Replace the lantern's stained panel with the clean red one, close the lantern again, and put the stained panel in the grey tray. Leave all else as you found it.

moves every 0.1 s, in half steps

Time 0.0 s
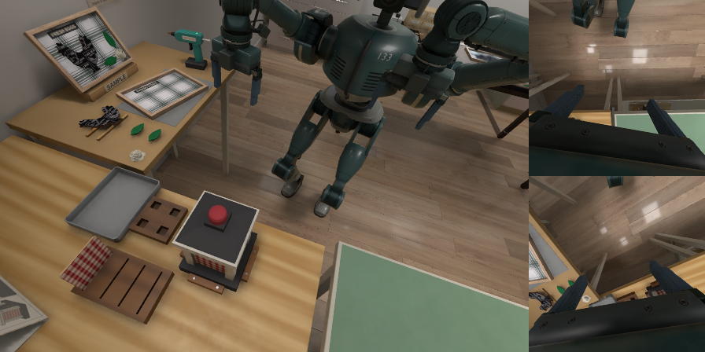C550 R492592393500600500584500446110e490550467 L590583371501600500584499446110e664540373

hold
R500494500 L500494500
R500480500e500482500 L500480500e500482500
R500464500e500464500 L500464500e500464500
R500458500e500458500 L500458500e500458500
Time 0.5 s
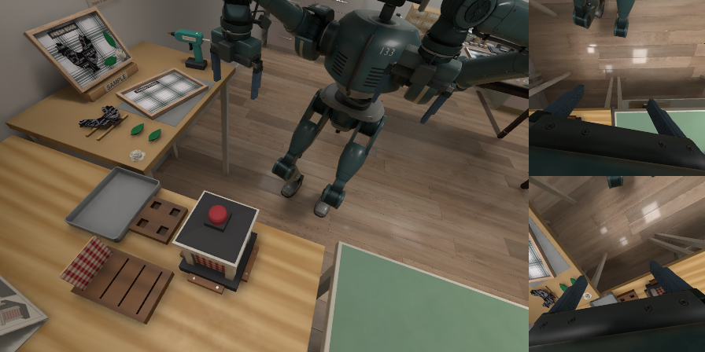C550 R492586393500600500584500446110e490546467 L590577371501600500584499446110e664536373

R500464500e500460500 L500464500e500460500
R500476500e498472501 L500478500e502472499
L500492500
hold
hold
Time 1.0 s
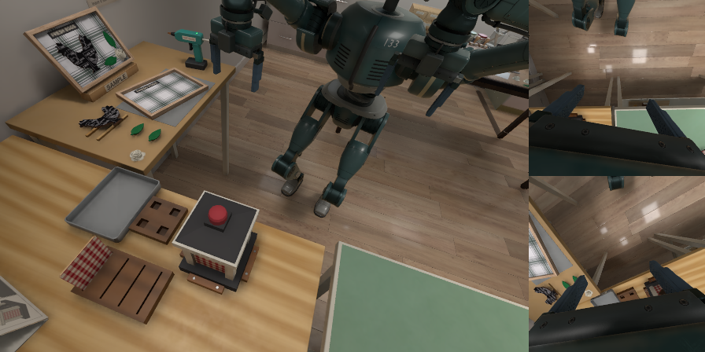C550 R491582393500600500584500446110e490540467 L590574371501600500584499446110e664530373

hold
hold
B504498502
B511495505
R499502498 B520491509
B530486513
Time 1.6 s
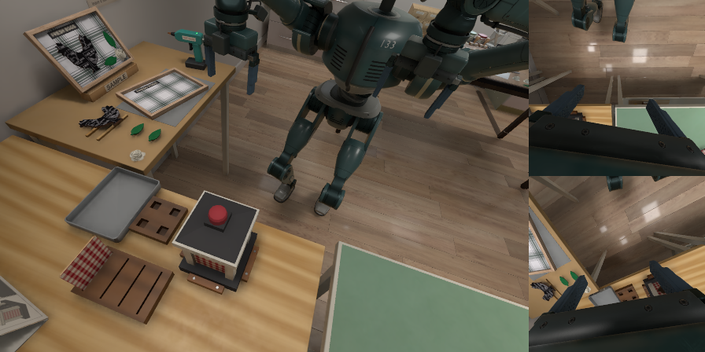C550 R488581387500600500585500448110e486540463 L587573367500600500585499448110e662530371

B538483516
B545480519
B551477522
B555475524
B558474525
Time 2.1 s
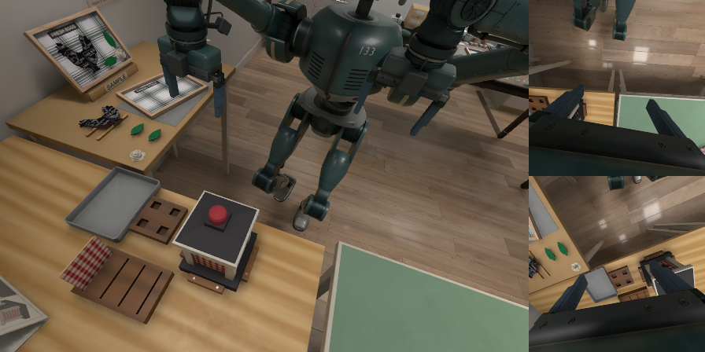C550 R470582361500600500589500455110e464540438 L570573349501600500589499455110e646530360

B560474526
B560474526
B559474526
B557474525
B553476523
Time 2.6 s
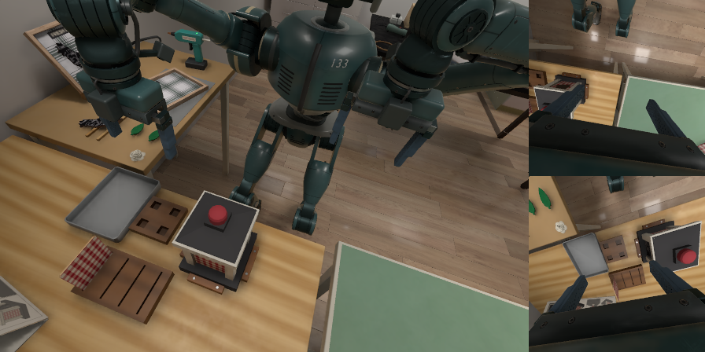C550 R452582327500600500593500464110e438540403 L553574325501600500593499464110e627530344

B548479521
B542482519
B534485515
B525488511
B516492507
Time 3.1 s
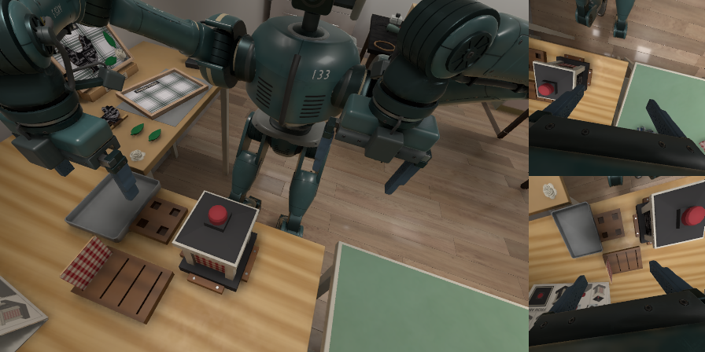C550 R444582306500600500595500470110e424540379 L545574310501600500595499470110e616530332

B508496504
hold
hold
hold
hold
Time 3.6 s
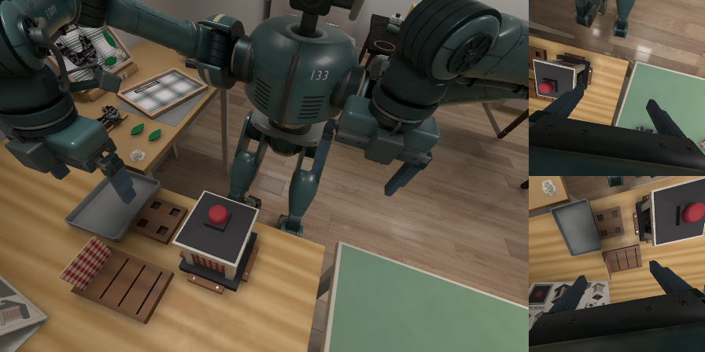C550 R443582306500600500595500470110e423540377 L544573310501600500595499470110e615530331

R498504507500508500460 L489502499500500500460
R494506516500520500460 L475506501500500500460
R489510526500534500460 L452512502500500500460
R487516535500546500460 L431516500500500500463
R487518541500552500460 L415520500e424488483
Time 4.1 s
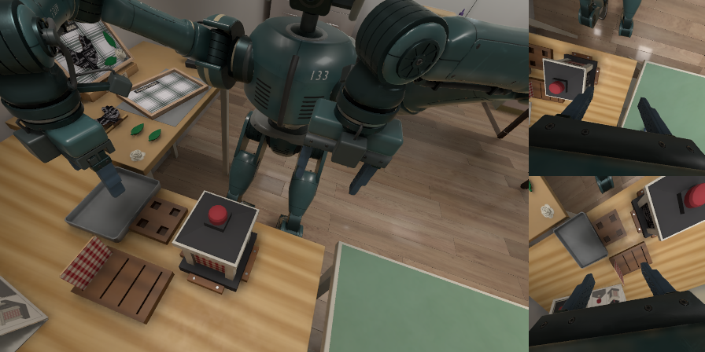C550 R442584311500600500585500448082e419540382 L534576309501600500595499470078e606529328

R485516542500552500460 L406522501e414488486
R485516542500552500460 L402524502e410496485
R487518541500552500462 L404524499e411502487
R487518541502554499500 L402524500501502502500e410508491
R485516542502554499500 L404522501e411512495
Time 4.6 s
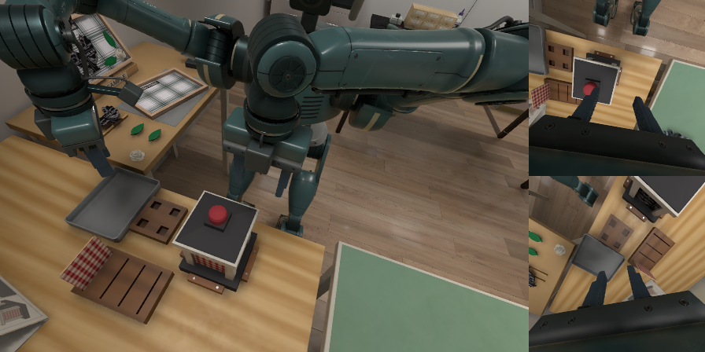C550 R437590324500600500544500410033e412541393 L505583310501600501595499469059e581528325

R487516541500552500500 L415520500e418516499
R487516541500552500500 L427516499e430516504
R487518541500552500500 L448512501
R487518541500554500500 L469508501
R487516541500554500500 L485504500
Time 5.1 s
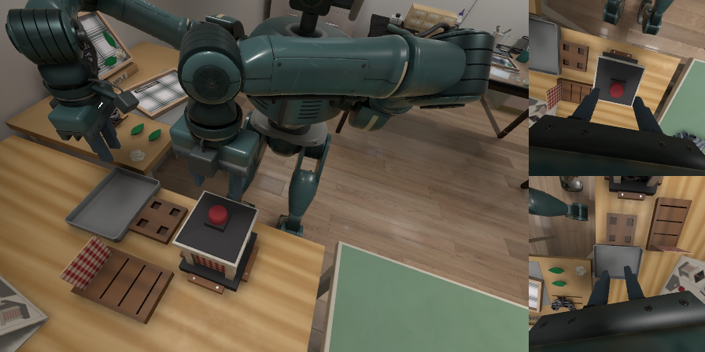C550 R433594335500600500494500400026e407544404 L490587310501600500595499469059e564532325

R487516539500550500500 L496500499
R490512530500538500500
R494508521502524499500
R498502509502510499500
R499500502500504500500
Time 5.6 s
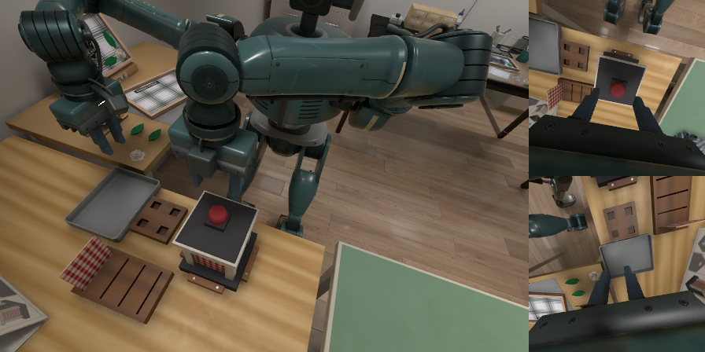C550 R431597341500600500469500405026e405547411 L490587310500600500595500469059e563532325

hold
hold
L501512496500500500496
L501528489
L501546481
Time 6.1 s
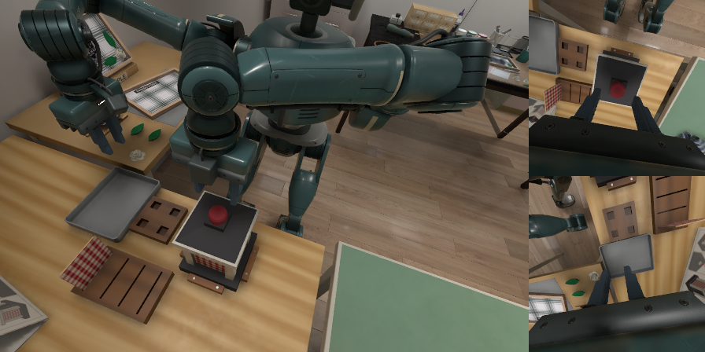C550 R431597341500600500469500405026e404547411 L490591308500600500595500469055e563533324

L499558477
L501558483
L500550492498502501491
L501540498e500510494
L500530500500500500500e499506496
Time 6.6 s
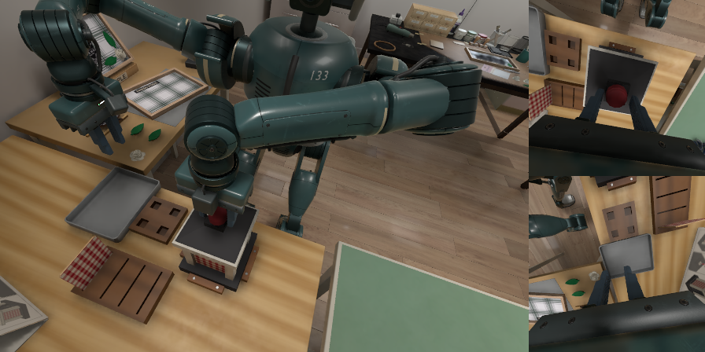C550 R431597341500600500469500405026e404547411 L490604305500600500595500468046e563539320

L500516500e499504498
hold
hold
L500498500500500500460
L500500500500500500460
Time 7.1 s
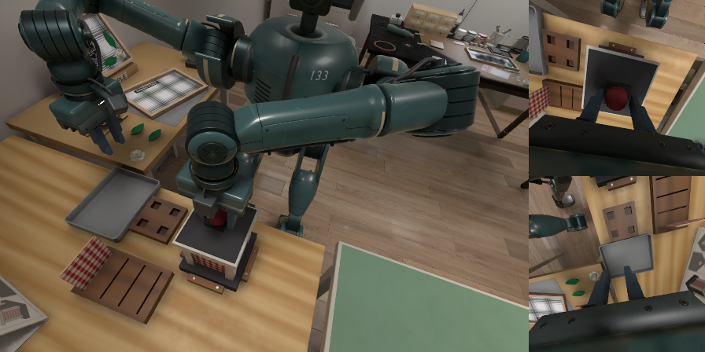C550 R431597341500600500469500405026e404547411 L490606305500600500595500468041e563540320

L500500500500500500460
L500500500500500500490
L500500500500500500490
L500500500500500500490
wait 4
L500490500
L500480500
L504466499
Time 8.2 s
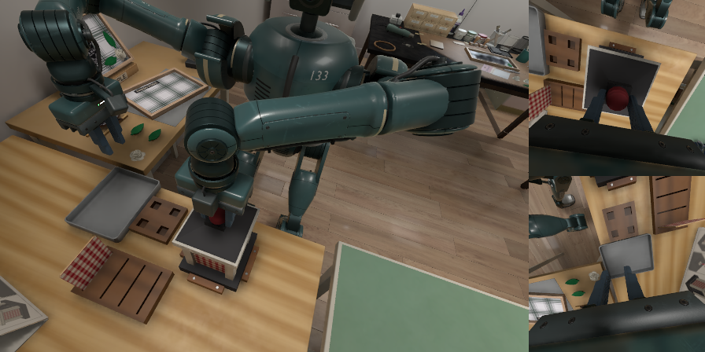C550 R431597341500600500469500405026e404547411 L490604305500600500595500468039e563539320

R502500499 L510460497
R509502495 L526466490
R521502492 L547480484
R538502487 L570492477e567488493
R554504480 L588496472e581490493
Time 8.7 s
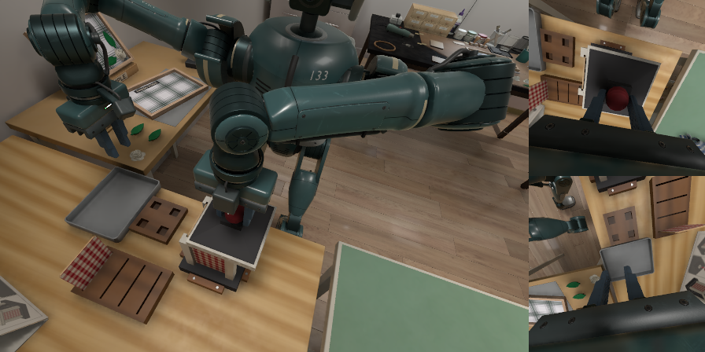C550 R436597339500600500469500405026e406545408 L500597302500600500595500468039e573536320

R573506472 L593498470e588496495
R586508466 L599500466e589502498
R594508464 L600500466e588506503
R592508464 L597500469500500500500e583508506
R594508464 L597498469e582512509
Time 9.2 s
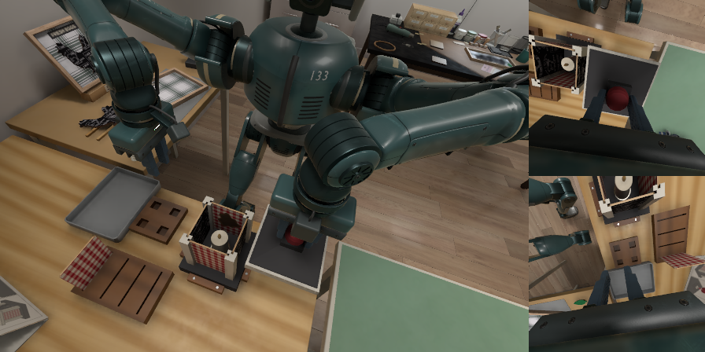C550 R459599330499600500469500405026e416537391 L527597293500600500595500468039e598536320

R594510464 L595498470e577514513
R595508461 L582500474e562512513
R593508462 L565498479e548510513
R586512466 L545498484
R575516471 L527498492
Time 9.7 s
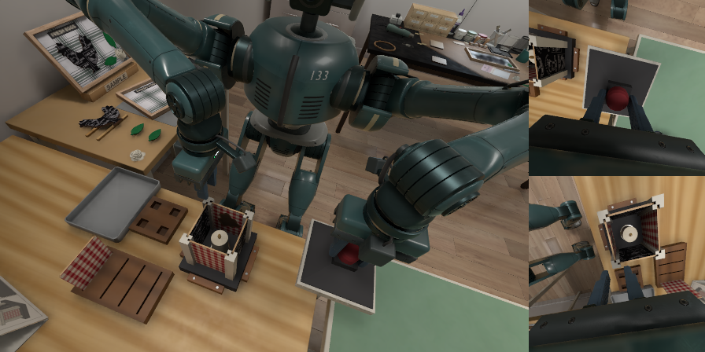C550 R485602320499600500469500405026e433533372 L548597286500600500595500468039e614540323

R554528480 L512498497
R533538486
R515534494
R504524499
R500512500
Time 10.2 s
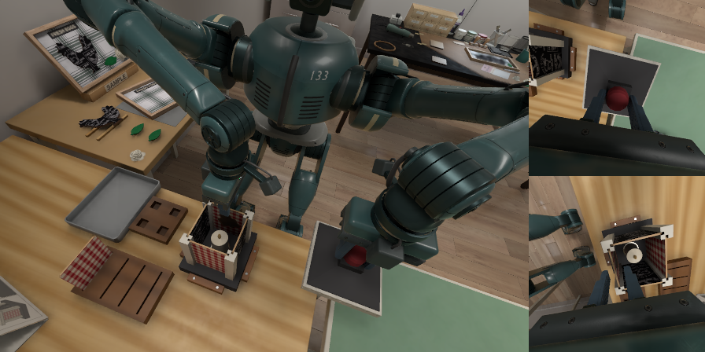C550 R494610317500600500469500405026e439536365 L549597286500600500595500468039e615540323

hold
R500500500
hold
R498500501500500500497
R499506502
R498514507
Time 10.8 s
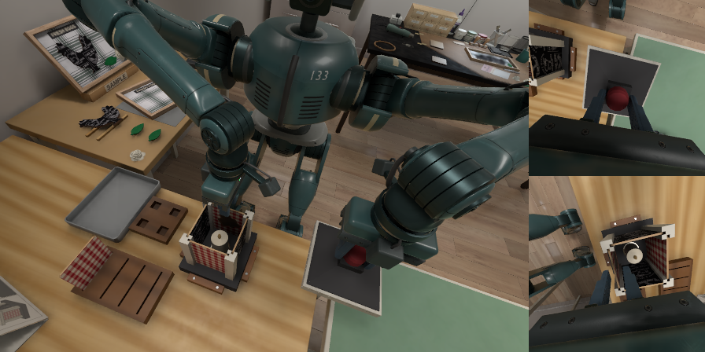C550 R494611317500600500469500405023e439536364 L549597286500600500595500468039e615540323

R496526507
R496534507
R499538504
R501536502500498500491
R501528502
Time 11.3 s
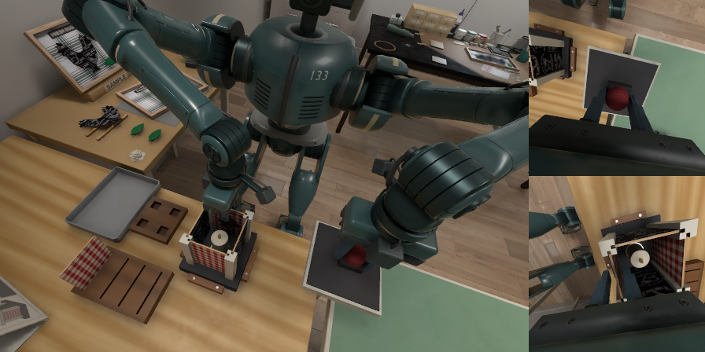C550 R493619318500600500469500405023e438540363 L549597286500600500595500468039e615540323

R498520501
R500510500
hold
R500500500
R500500500500500500486
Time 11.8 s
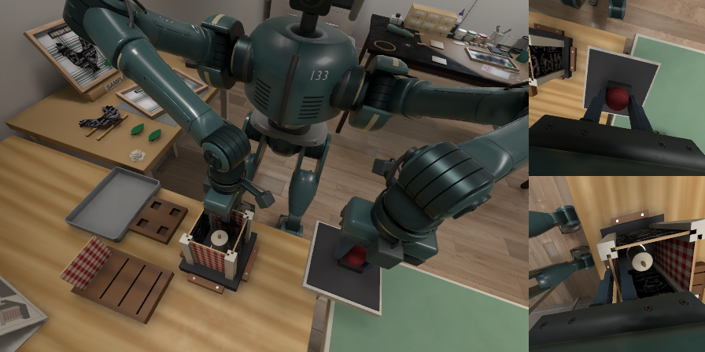C550 R493623319500600500470500405014e438541362 L549597286500600500595500468039e615540323

hold
hold
hold
hold
hold
R500488500
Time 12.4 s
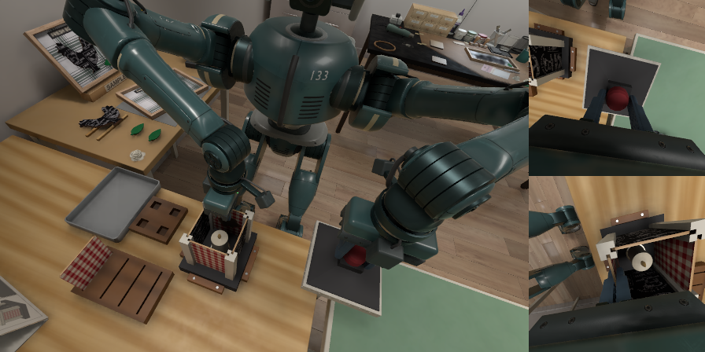C550 R493623319500600500470500405002e438541362 L549597286500600500595500468039e615540323

R500472500
R500450500e499476517
R498432501e501468523
R500422500
R500420500
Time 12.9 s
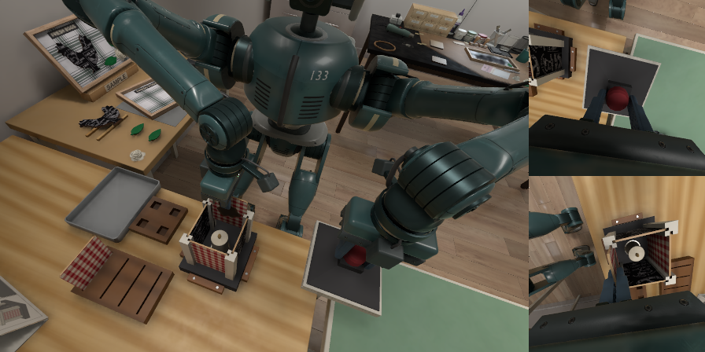C550 R493608319500600500470500405002e438535366 L549597286500600500595500468039e615540323

R500418500
R500420500
R496426501500502500500
R487436504e500478521
R467460514504500499500e481488527
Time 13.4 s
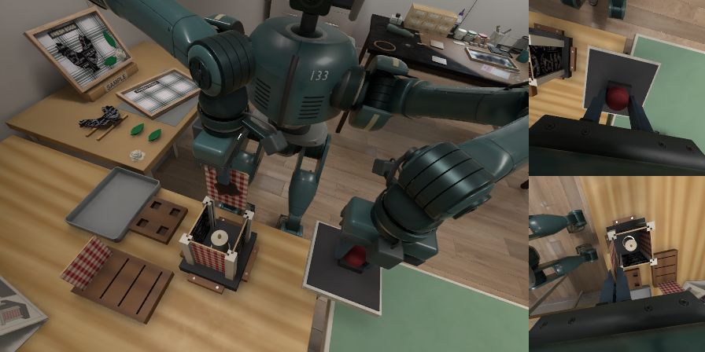C550 R492587319500600500469500405002e438528372 L549597286500600500595500468039e615540323

R443486525508500498500e459504531
R422502534510498497500e442516538
R411508539512498497500e438522545
R404512543513500496500e438528550
R406516543512500497500e441530549
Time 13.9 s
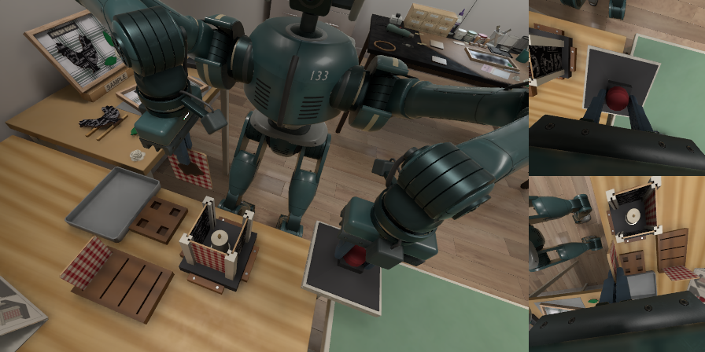C550 R470587328504599509470510405002e423533383 L549597286500600500595500468039e615540323

R408524540512500498500e447532547
R410530541512500498500e453534545
R411538539512498497500e455538547
R415544538510498497500
R417552537508500500500
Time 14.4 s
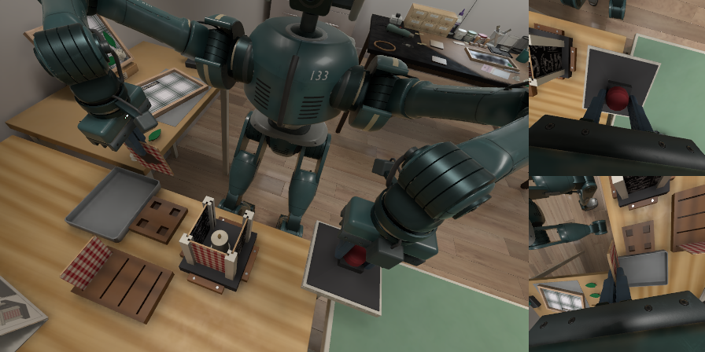C550 R445596339507598520471521406002e409544397 L549597286500600500595500468039e615540323

R421556536508500500500
R422558534510500497500
R424558533508500498500
R428554532508500500500e484530530
R436548530506500500500e488524524
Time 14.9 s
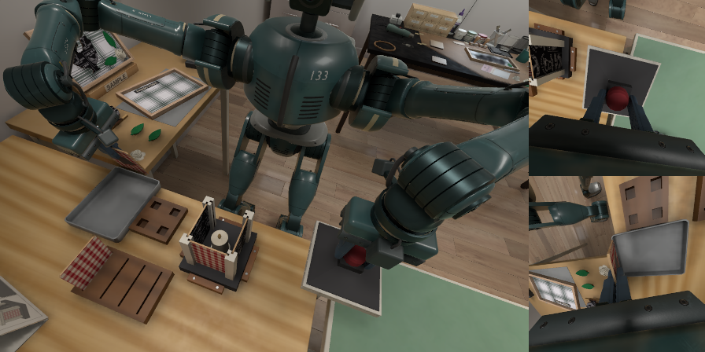C550 R426610348509596526472528408002e402555407 L549597286500600500595500468039e615540323

R456532519504498499500e492516517
R474520512
R487508504502500501500
R496502501
hold
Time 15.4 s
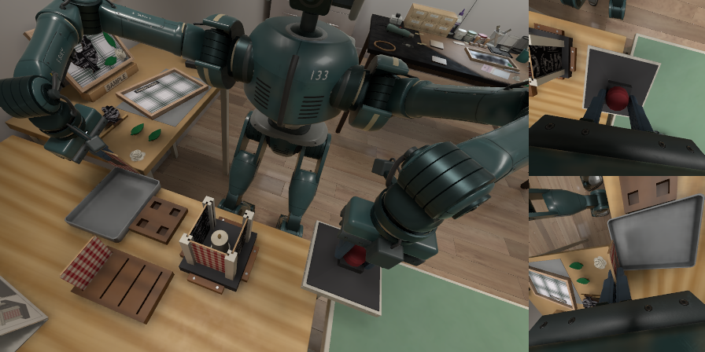C550 R417617352509595530472531409002e401558409 L549597286500600500595500468039e615540323

hold
hold
hold
R506506498
R510516499
R515528500
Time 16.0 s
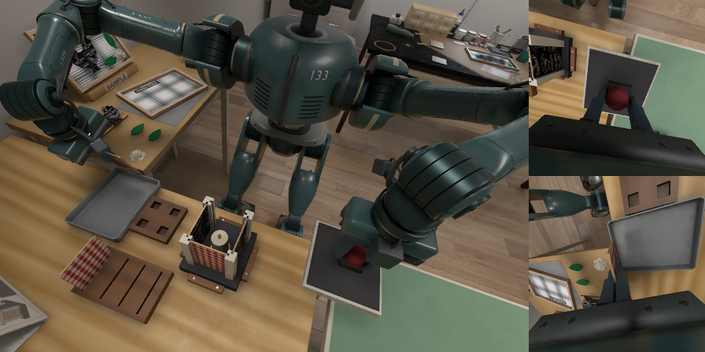C550 R418618352509595530472531409002e401558409 L549597286500600500595500468039e615540323

R518536499
R512536498e495522497
R506532498498502499500
R500526500
R500520500500500500513
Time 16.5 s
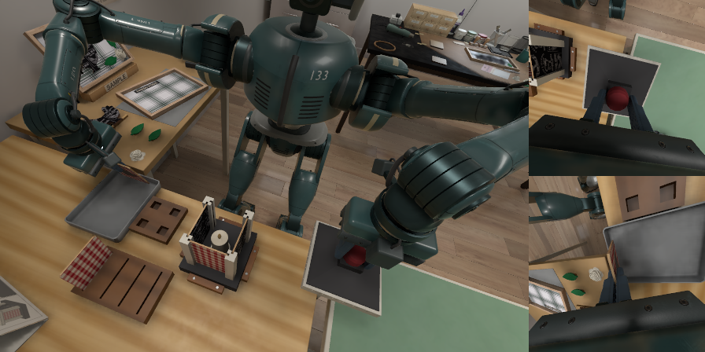C550 R421628351510595529472531409002e400562408 L549597286500600500595500468039e615540323

R501512502
hold
R500500500
R499500498500500500540
R497506490500500500540
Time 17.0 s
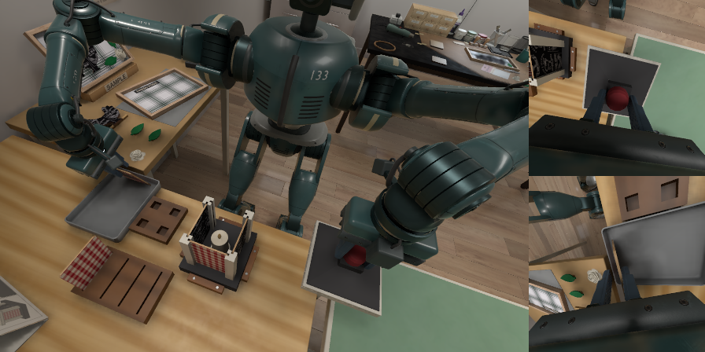C550 R421629351509595530472531409019e400563407 L549597286500600500595500468039e615540323

R495514483500500500536
R494522479
R493526475
R490528474e503518474
R493530475
